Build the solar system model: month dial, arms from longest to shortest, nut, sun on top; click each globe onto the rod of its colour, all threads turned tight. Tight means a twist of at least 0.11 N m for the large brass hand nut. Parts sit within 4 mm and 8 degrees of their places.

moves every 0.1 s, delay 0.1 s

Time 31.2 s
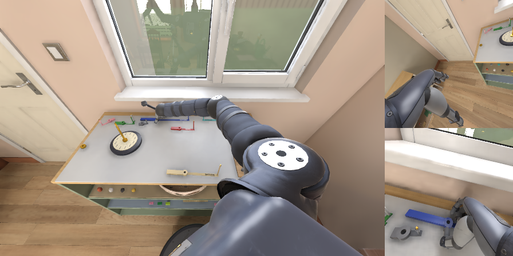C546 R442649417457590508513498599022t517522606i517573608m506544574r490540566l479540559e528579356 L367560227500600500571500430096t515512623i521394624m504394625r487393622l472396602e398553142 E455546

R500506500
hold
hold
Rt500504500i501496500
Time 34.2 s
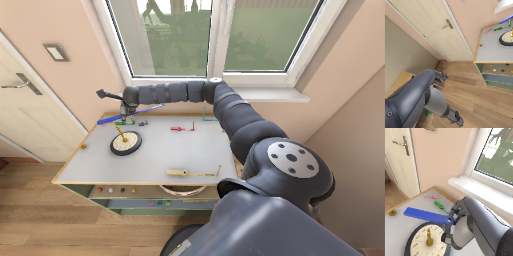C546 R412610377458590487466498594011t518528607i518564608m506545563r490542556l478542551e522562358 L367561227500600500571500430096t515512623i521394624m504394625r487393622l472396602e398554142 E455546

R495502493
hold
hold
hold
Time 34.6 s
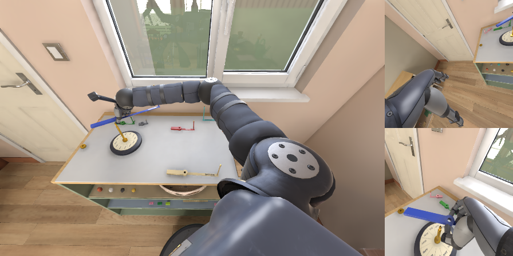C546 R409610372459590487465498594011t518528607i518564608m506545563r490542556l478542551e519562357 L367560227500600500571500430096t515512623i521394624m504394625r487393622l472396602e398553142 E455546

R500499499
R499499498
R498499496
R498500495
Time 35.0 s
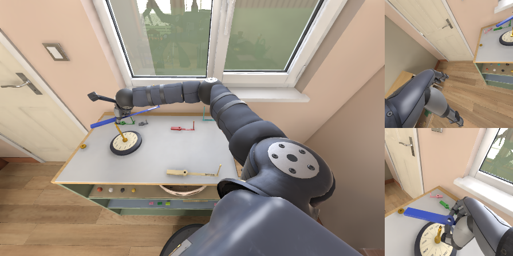C546 R409610372458590487465498594011t518528607i518564608m506545563r490542556l478542551e519562357 L367560227500600500571500430096t515512623i521394624m504394625r487393622l472396602e398553142 E455546

R498500494
R498499494500501500500
R498499495
R498499495
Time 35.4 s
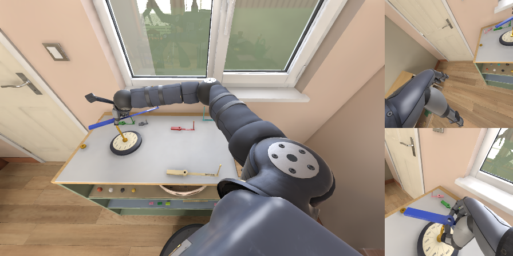C546 R407610370458590487466498594011t518528607i518564608m506545563r490542556l478542551e517562357 L367560227500600500571500430096t515512623i521394624m504394625r487393622l472396602e398553142 E455546

R498500495
R498500495
R499501496500501499500
R499503497
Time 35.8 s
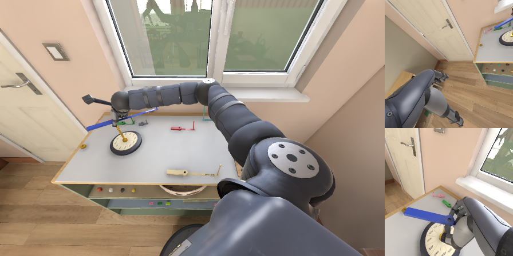C546 R407610368458590487466498594011t518528607i518564608m506545563r490542556l478542551e516563356 L367560227500600500571500430096t515512623i521394624m504394625r487393622l472396602e398553142 E455546

R500505499
R500505500
R500505500
R500505500
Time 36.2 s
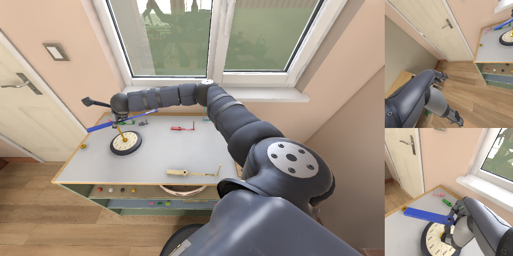C546 R406612367459590487467498594011t518528607i518564608m506545563r490542556l478542551e516563356 L367560227500600500571500430096t515512623i521394624m504394625r487393622l472396602e398553142 E455546

R501505500
R501505500
R501506500
R500505500
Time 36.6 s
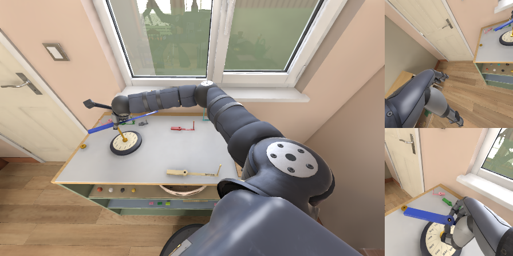C546 R406614367459590487466498594011t518528607i518564608m506545563r490542556l478542551e516565356 L367560227500600500571500430096t515512623i521394624m504394625r487393622l472396602e398553142 E455546

R500505499
R500505499
R500505500
R500505501e500499500
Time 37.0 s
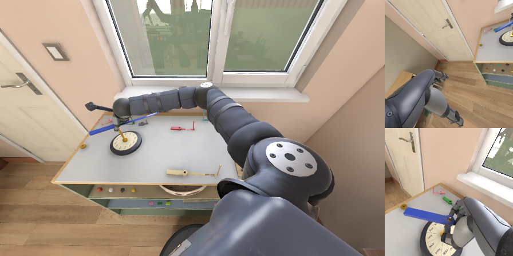C546 R406617367459590487467498594011t518528607i518564608m506545563r490542556l478542551e515566356 L367560227500600500571500430096t515512623i521394624m504394625r487393622l472396602e398553142 E455546

R500505500
hold
hold
hold
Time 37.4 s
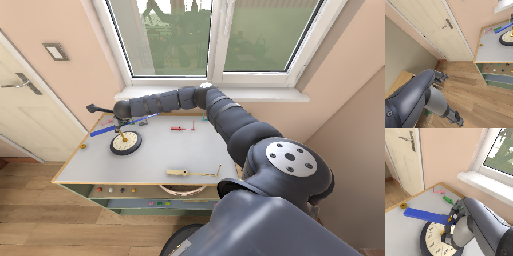C546 R406619367459590487466498594011t518528607i518564608m506545563r490542556l478542551e515566356 L367560227500600500571500430096t515512623i521394624m504394625r487393622l472396602e398553141 E455546

R501508500
R500517500
R500526500
R500530500
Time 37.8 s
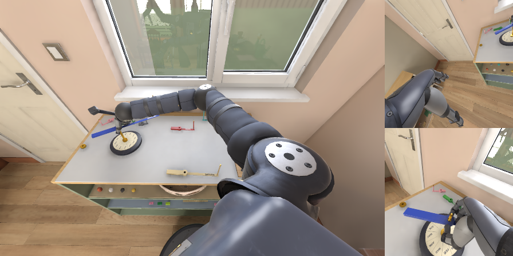C546 R406623367459590487467498594011t518528607i518564608m506545563r490542556l478542551e515568355 L367560227500600500571500430096t515512623i521394624m504394625r487393622l472396602e398553142 E455546

R500533500e498514496
R500532500e496514495
R500527500e497514495
R500521500e498511496
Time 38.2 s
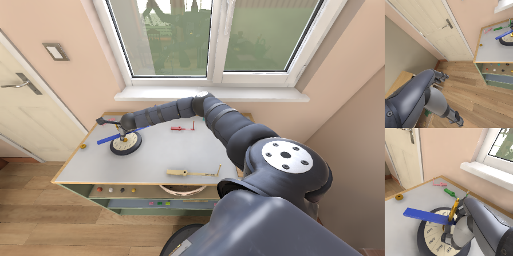C546 R406638367459590487466498594011t518528607i518564608m506545563r490542556l478542551e513577353 L367560227500600500571500430096t515512623i521394624m504394625r487393622l472396602e398554142 E455546

R500514500e498508497
R500509500t500505498i501493497r500501500e499504498
R500505500t500502499i500498499r500501500
Rt500499500i500501500r500499500
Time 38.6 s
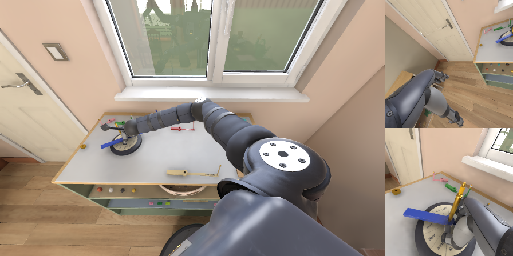C546 R406644367459590487466498594012t518528607i518564608m506545563r490543556l478542551e512579352 L367560227500600500571500430096t515512623i521394624m504394625r487393622l472396602e398554142 E455546

R500501500t500498500i500502500r500499500
Rt500496500i500503500
Rt499495500i499504500
Rt499494500i499506500m500499505r500500503l501498502
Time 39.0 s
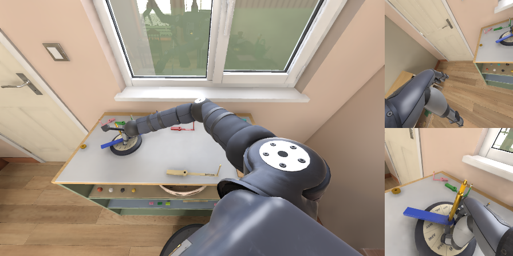C546 R406644367459590487467498594015t517526607i517566608m506545563r490542556l478542551e512579352 L367560227500600500571500430096t515512623i521394624m504394625r487393622l472396602e398554142 E455546

Rt499497500m500498507r500499504l500499503
Rm500498508r500499507l501498506
Rm500500506l500500504
Rm500501504r500499504l500500502
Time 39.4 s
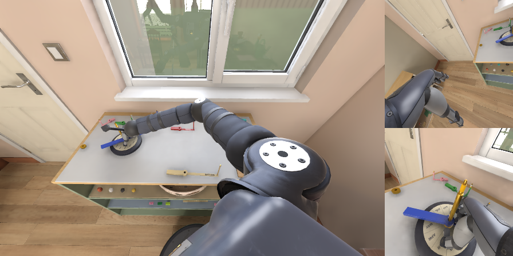C546 R406644367459590487467498594021t516521607i517572608m506543571r490541562l478540556e512579352 L367560227500600500571500430096t515512623i521394624m504394625r487393622l472396602e398554142 E455546

Rr500500502l500500502
Rr500500502
Rr500500502
Rl501500501
R501498500
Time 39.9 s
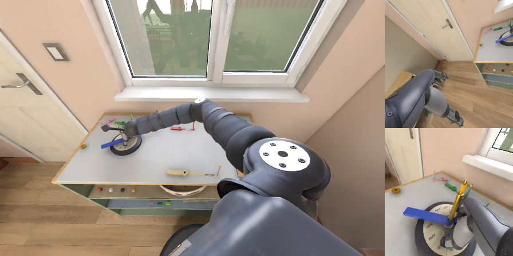C546 R406644367459590487467498594022t516521607i517572608m506544574r490540566l478540559e512579352 L367560227500600500571500430096t515512623i521394624m504394625r487393622l472396602e398554142 E455546

R506492502l500499501
R513484504l500499501
R526478508
R538474511500501500500e538481514
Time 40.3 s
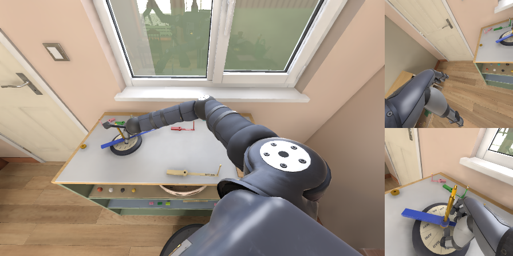C546 R412638369459590488467498594022t516521607i517572608m506544574r490540566l478539560e519576355 L367561227500600500571500430096t515512623i521394624m504394625r487393622l472396602e398554142 E455546

R544472511500502499500 Le501497498
R545470509500502499500
R544469507500502499500
R544468506500503498500
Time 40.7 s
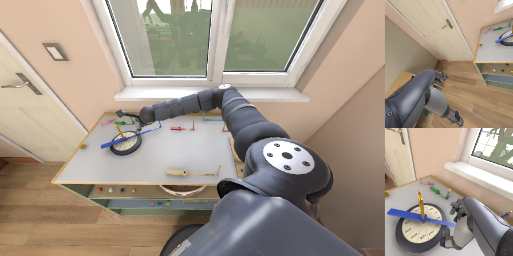C546 R429627373459591489469497595022t516521607i517572608m506544574r490540566l478539560e533569358 L367560227500600500571500430096t515512623i521394624m504394625r487393622l472396602e398553142 E455546

R544467506500503498500
R545468506500502499500
R546470506500503499500
R548473506500503498500
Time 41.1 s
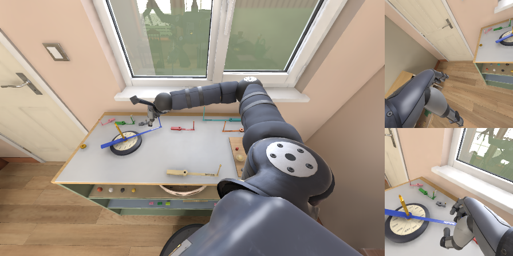C546 R448613376460591492473497596022t516521607i517572608m506544574r490540566l478539560e552562358 L367560227500600500571500430096t515512623i521394624m504394625r487393622l472396602e398553142 E455546

R549477506500503498500
R550480506500503499500
R552485506500502499500
R553488507500502499500
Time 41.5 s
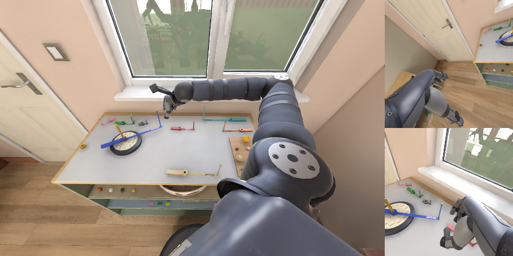C546 R470603378461592494478497598022t516521607i517572608m506544574r490540566l478539560e572558352 L367560227500600500571500430096t515512623i521394624m504394625r487393622l472396602e398553142 E455546

R553492507500503499500
R554495507500503498500
R554499507500503498500
R554502507500503499500
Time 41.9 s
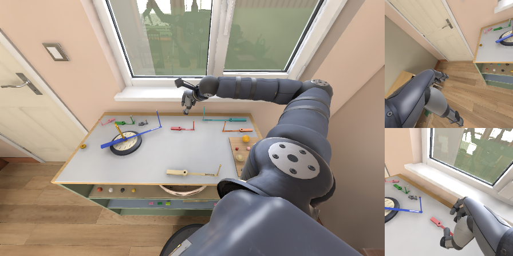C546 R493600382463593496482497598022t516521607i517572608m506544574r490540566l478539560e592556340 L367560227500600500571500430096t515512623i521394624m504394625r487393622l472396602e398553142 E455546

R553506506500503499500e533499463
R553510506500503499500e529502462 Le500500500
R552514507500503499500
R551518507500503498500
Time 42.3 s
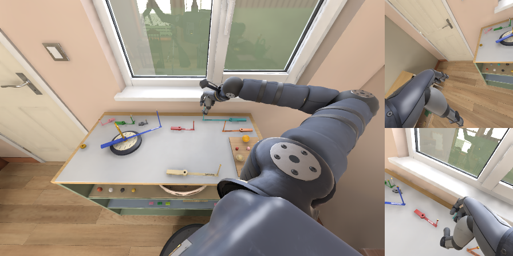C546 R519604385464593498487497599022t516521607i517572608m506544574r490540566l478539560e609555320 L367560227500600500571500430096t515512623i521394624m504394625r487393622l472396602e398553142 E455546

R549523506499503498500
R548526506500503499500
R546529506500503499500e510499478
R544532506500503499500
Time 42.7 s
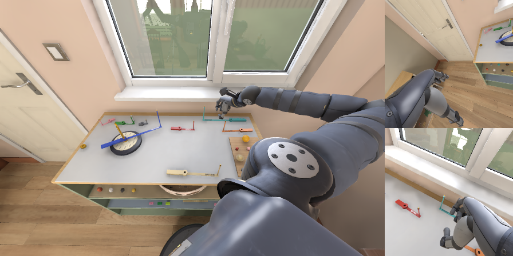C546 R538614387466594499491498600022t516521607i517572608m506544574r490540566l478539560e614553311 L367560227500600500571500430096t515512623i521394624m504394625r487393622l472396602e398553142 E455546

R542534507500503499500
R541536509500503498500
R538536514500503498500
R535535519500503499500
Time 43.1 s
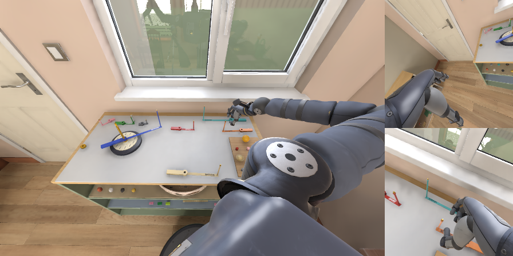C546 R556629391467595500495498600022t516521607i517572608m506544574r490540566l478539560e616552306 L367560227500600500571500430096t515512623i521394624m504394625r487393622l472396602e398553142 E455546

R529532529500503499500e490504524
R521527538
R510521543501502499500
R504518541
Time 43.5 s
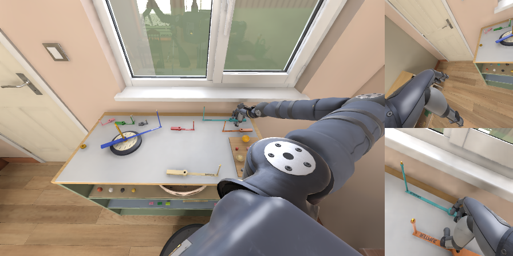C546 R567643407469595501499498600022t516521607i517572608m506544574r490540566l478539560e609554321 L367560227500600500571500430096t515512623i521394624m504394625r487393622l472396602e398553142 E455546

R500514531
R500511519
R501506508
hold
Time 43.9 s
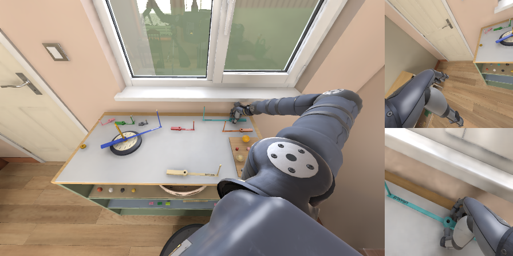C546 R567648416469595502499498600022t516521607i517572608m506544574r490540566l478539560e603557328 L367560227500600500571500430096t515512623i521394624m504394625r487393622l472396602e398553142 E455546

hold
hold
R499504501
R498507501
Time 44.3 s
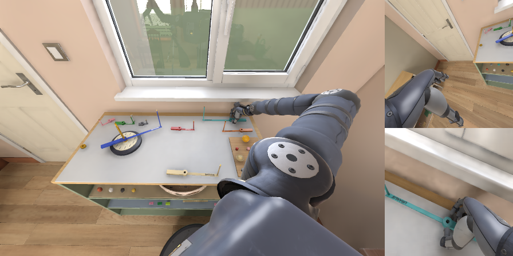C546 R567649416469595502500498600022t516521607i517572608m506544574r490540566l478539560e602557330 L367560227500600500571500430096t515512623i521394624m504394625r487393622l472396602e398553142 E455546

R498508501
R500508500
hold
R500501500
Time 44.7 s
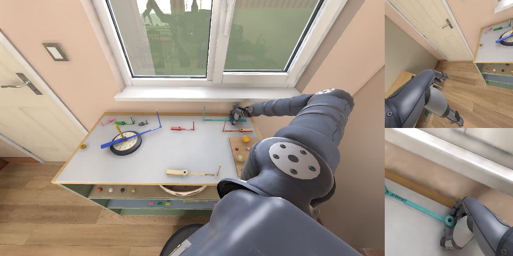C546 R567652416469595502499497600022t516521607i517572608m506544574r490540566l478539560e601558331 L367560227500600500571500430096t515512623i521394624m504394625r487393622l472396602e398553142 E455546

hold
Rt501505500i501495500
hold
Ri501495500
Rt500502500i500495500
